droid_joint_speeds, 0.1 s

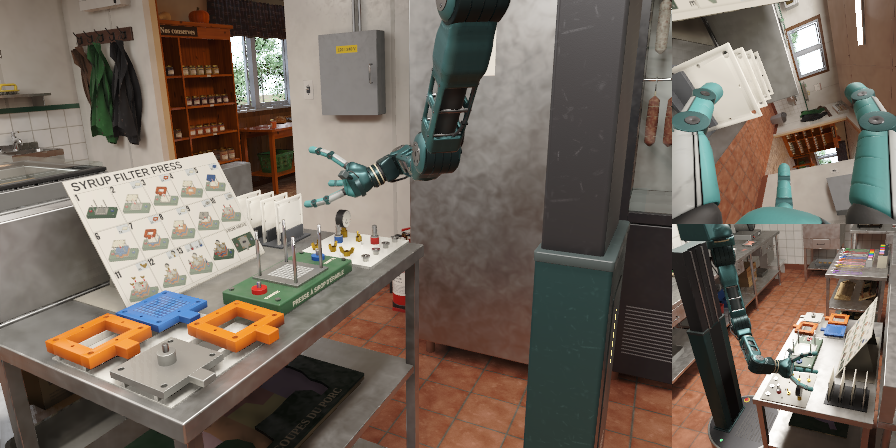R joints 49 26 60 64 -87 -35, 591 -252 164, 99 11 -3, 10 -75 65, 148, tips 0 -84 153, 73 42 153, -73 42 153. Torso joints 815. Base. Camera -231 902 435, 53 -80 -27, -84 -54 -4

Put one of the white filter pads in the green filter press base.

[-0.40, -0.15, -0.16, 0.46, 0.52, 0.16, 0.00, 0.000, 0.000, 0.000, 0.000, 0.000, 0.000, 0.000, 0.000, 0.000, 0.000, 0.000, 0.000, 0.00]
